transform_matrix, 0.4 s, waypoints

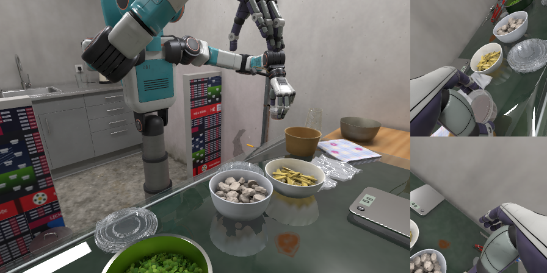R 618 -93 1345, 0 0 -100, 100 0 0, 93, tips 15 -10 122, 21 103 119, 4 105 123, -13 105 119, -28 102 98. L 454 291 1092, -1 0 -100, -85 53 0, 50, tips 15 -15 122, 23 -82 123, 6 -76 123, -8 -29 66, -17 -31 59. Camera 945 -528 1351, -69 62 -36, 67 74 -1
right matrix: 0.002 1.000 -0.001 0.618 1.000 -0.002 0.000 -0.093 0.000 -0.001 -1.000 1.345; gripper: 0.093; thumb: 0.015 -0.010 0.122; index: 0.021 0.103 0.119; middle: 0.004 0.105 0.123; ring: -0.013 0.105 0.119; little: -0.028 0.102 0.098
left matrix: -0.533 -0.846 -0.006 0.454 -0.846 0.533 -0.003 0.291 0.006 0.003 -1.000 1.092; gripper: 0.050; thumb: 0.015 -0.015 0.122; index: 0.023 -0.082 0.123; middle: 0.006 -0.076 0.123; ring: -0.008 -0.029 0.066; little: -0.017 -0.031 0.059

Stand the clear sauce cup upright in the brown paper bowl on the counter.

right matrix: 0.001 1.000 -0.001 0.617 1.000 -0.001 0.000 -0.092 0.000 -0.001 -1.000 1.345
left matrix: -0.363 -0.932 -0.001 0.509 -0.932 0.363 -0.001 0.379 0.001 0.001 -1.000 1.070; gripper: 0.035; thumb: 0.015 -0.021 0.121; index: 0.023 -0.080 0.123; middle: 0.006 -0.072 0.122; ring: -0.008 -0.029 0.065; little: -0.016 -0.031 0.060
